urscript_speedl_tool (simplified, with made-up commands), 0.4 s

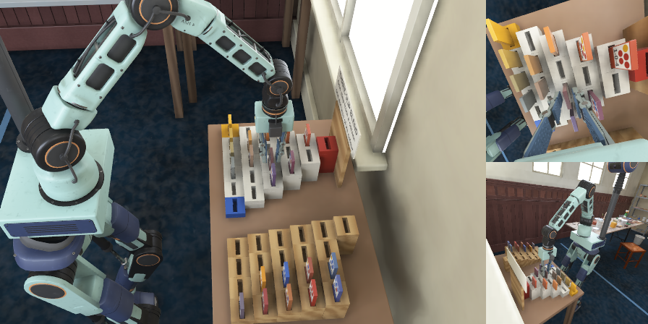R 83 1058 890, 1 100 0, 100 -1 6, 26. Base. Camera 1153, 0 78 63, 100 0 0

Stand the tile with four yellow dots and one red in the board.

speedl(in_tool([-0.028, -0.006, -0.102, 0.00, 0.00, 0.00]), a=5)
rq_move(207)
set_base([0.000, 0.000, 0.000])
